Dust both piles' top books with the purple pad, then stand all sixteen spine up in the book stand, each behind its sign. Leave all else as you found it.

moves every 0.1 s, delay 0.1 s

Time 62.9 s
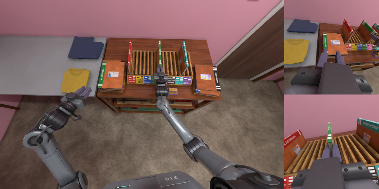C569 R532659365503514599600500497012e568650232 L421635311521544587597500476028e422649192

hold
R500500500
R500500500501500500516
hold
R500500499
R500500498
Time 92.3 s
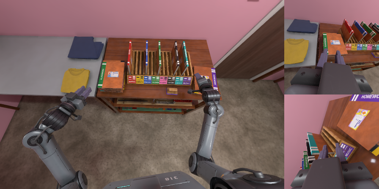C569 R600661346505547588550576457028e572652213 L421635311522544587597500476028e422649192

R540524496505506516500
R539524496505506516500
R539524496505506516500
R538524497505506516500
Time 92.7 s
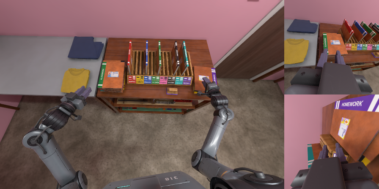C569 R618672344502541591525588460028e576651216 L421635311522544587597500476028e422649192

R530523498504505515500
R520521500502504514500
R509518501500503510500
R503513502
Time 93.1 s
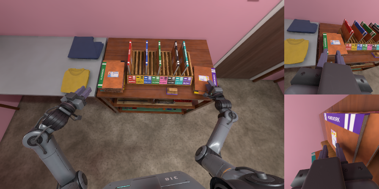C569 R629681343500537593504593463028e582650220 L421635311522544587597500476028e422649192

R500507501500501501500
hold
hold
hold
R499503493
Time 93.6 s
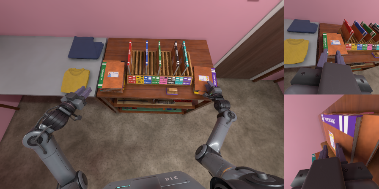C569 R630684344500536593500593464027e582650222 L421635311522544587597500476028e422649192

R497503485
R496504476
R495504471
R495503471
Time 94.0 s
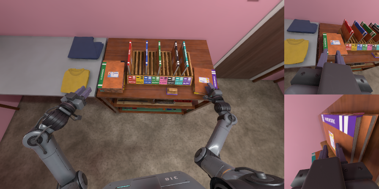C569 R629684339500536593500593464027e580651217 L421635311522544587597500476028e422649192

R495502475
R496495482
R499488487
R507489480502500500500
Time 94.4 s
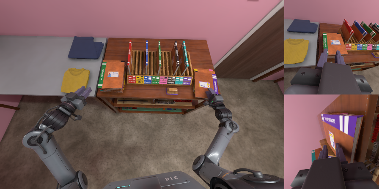C569 R628683329500536593500593464028e577651209 L421635311522544587597500476028e422649192

R516496468505500500500
R519501460506499500500
R519503462507499500500
R515511472512500500500
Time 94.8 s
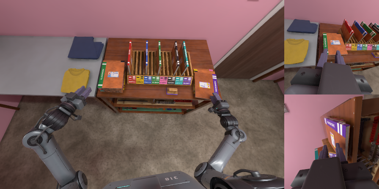C569 R632680318500532595499595468028e578650200 L421635311522544587597500476028e422649192

R509519483517500500500
R503521495518500500500
R503518506517500500500
R504510517511500500500
